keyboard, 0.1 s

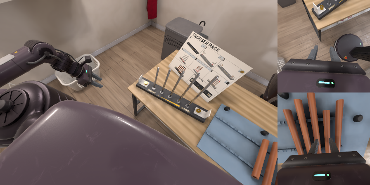R 742 608 -104, 4 100 5, 74 1 -67, 36. L -228 506 359, 48 87 12, 24 0 -97, 41. Base. Head 31 60. Camera 698, 0 87 50, 100 0 0

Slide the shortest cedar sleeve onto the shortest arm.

R> d2 f4 s3 k1 j1
